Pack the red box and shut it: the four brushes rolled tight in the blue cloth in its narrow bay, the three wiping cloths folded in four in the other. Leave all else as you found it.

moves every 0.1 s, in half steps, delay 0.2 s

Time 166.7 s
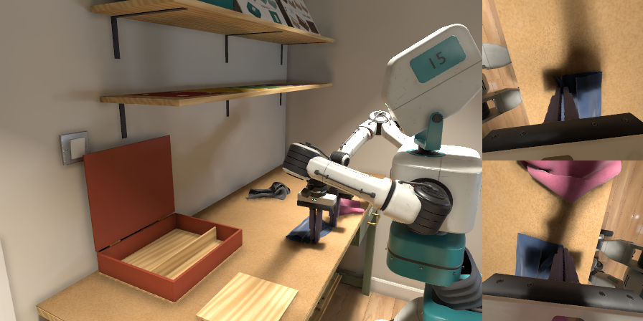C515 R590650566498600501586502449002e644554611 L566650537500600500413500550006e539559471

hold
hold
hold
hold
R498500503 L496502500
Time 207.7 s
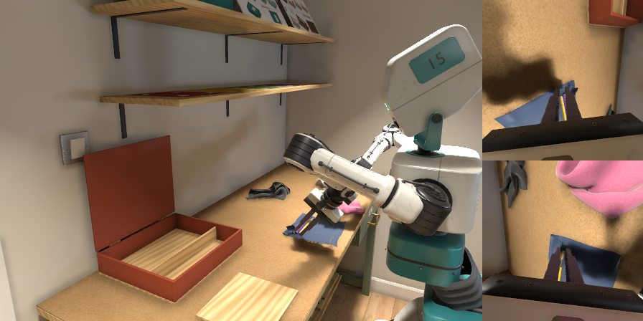C515 R576644580445581520570558459014e664568618 L552644541455581539430441540013e539552467

R540490485490504467504 L545490488478496474508
R541490484489504469500 L546490487480498475500e506494506
R544494483489502472500 L549494486482498477500e505498508
R548498481490500475500 L552498485482498479500e502504511
R549502479492500476500 L553500484484500480500e502512515
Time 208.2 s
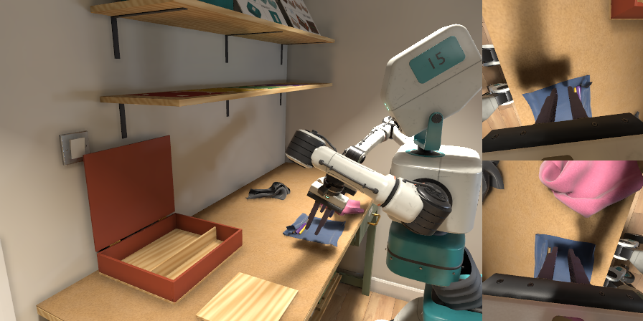C515 R586641576469594512582532452027e662560616 L564641538474595520418468547027e541550467

R550502477492502476500 L551502483484500480500e500512514
R552502478493502477500 L551504483486498481500e502512515
R548508481494500480500 L548508483486500484500
R541512481495500482500 L543512485490500486500
R527518487495500490500 L529518488494500491500
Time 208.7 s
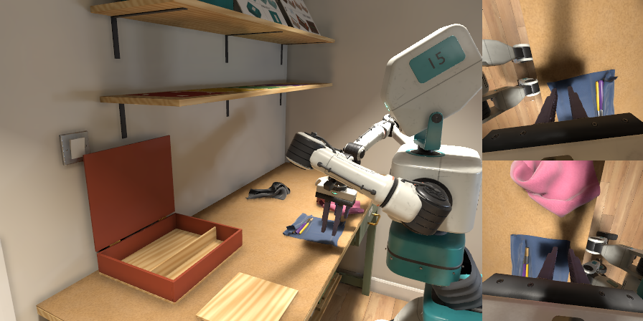C515 R600642570491599505586510450027e661557615 L578642533492599506414490549027e541552471

R514518492498500496500 L515518491496500495500
R507512497 L507512497
hold
hold
hold
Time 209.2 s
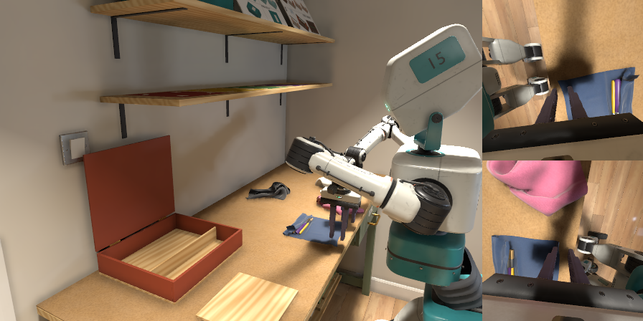C515 R605645567497600502586504450027e660559616 L584646531498600501413498550027e541555474

R490496501498500499503
R479488503497500498509
R466482505496500500500
R457476504496500500507e479484492
R453478503494500498500e471484489
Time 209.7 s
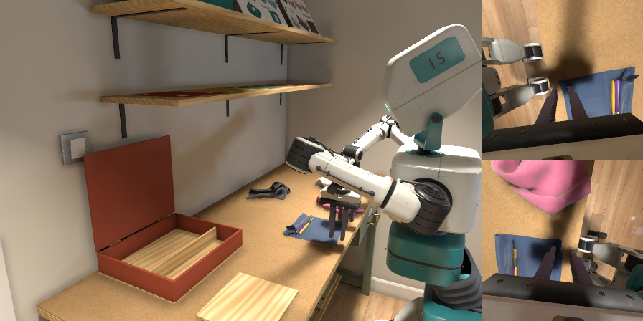C515 R602644568498600500587502450036e659559615 L584646531498600501413498550027e541556474

R450480504496500500505
R450488501 L500500500
R447496497500500500506
R444498498
R444498498500500500505
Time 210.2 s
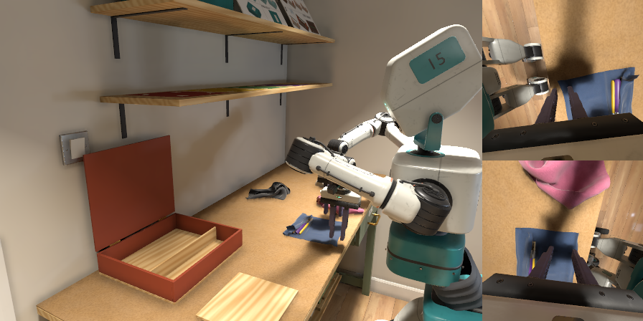C515 R589639568499600497587499450053e651556613 L584645531497600501413497550027e541556474

R446498496
R446498496501500503506e459498483
R446498496e461496483
R446498496499500502505e461498480
R444498498
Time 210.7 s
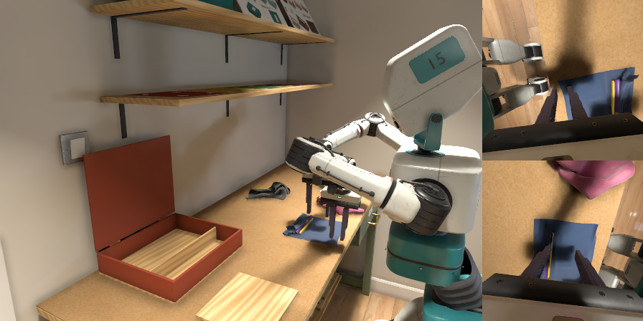C515 R574638568499600497587499450064e638555609 L584645531498600501413497550027e541556474

R446500499502500501503
R453510499
R460522500502500501500
R472536503503500499500
R483544504504500498500
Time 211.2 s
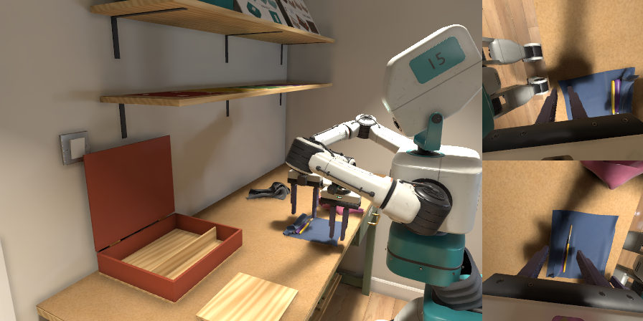C515 R560640567499600497587499450072e627556603 L584645531498600501413497550027e541556474

R492540502503500499500
R497528501502500501500e490508496
R500514500502500501500e497500498
Re499494497
hold
